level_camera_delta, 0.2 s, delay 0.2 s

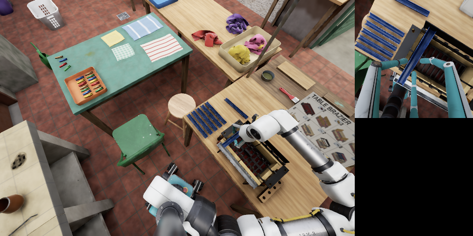R 334 801 244, 6 98 20, 59 12 -80, 40, tips 0 -27 200, 23 14 200, -23 13 199. Base. Camera 973, -1 91 41, 100 1 0

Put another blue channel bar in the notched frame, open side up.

R486461560496451504501t500500500i500500500m500500500 B500500500
